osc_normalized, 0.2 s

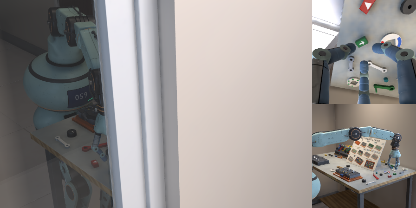R 624 -277 67, -1 1 -100, 19 98 0, 35, tips 0 -25 147, 22 13 146, -22 13 147. Base. Camera 1763 -1060 905, -68 58 -44, 66 75 -4

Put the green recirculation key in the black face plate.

[0.008, -0.006, -0.002, -0.005, -0.005, -0.011, 0.50, 0.000, 0.000, 0.000, 0.000, 0.000, 0.000, 0.000, 0.000, 0.000, 0.000, 0.000, 0.000]
